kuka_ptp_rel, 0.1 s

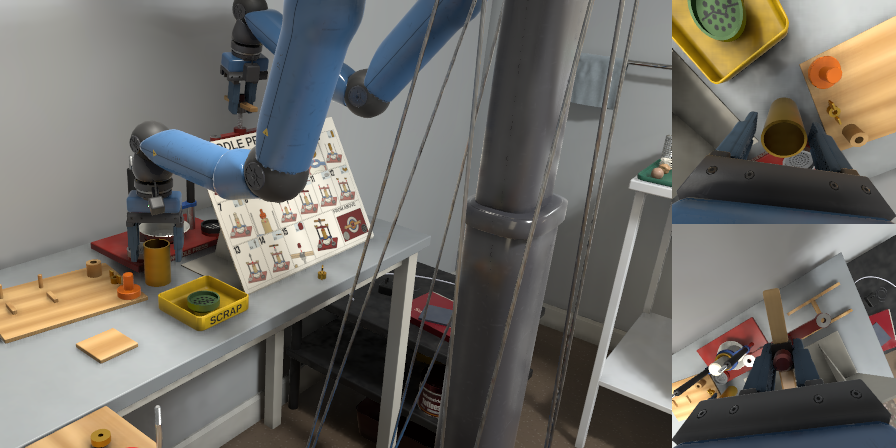R joints -11 30 92 -7 -112 -153, 619 -137 283, 20 -7 -98, -33 -94 0, 27. L joints -2 10 83 0 -93 -43, 496 201 59, 0 0 -100, 71 71 0, 72. Torso joints 792. Base. Camera -467 909 595, 56 -74 -37, -78 -62 6

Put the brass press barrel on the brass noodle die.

R: GRIP(0.0)
L: GRIP(31.5)
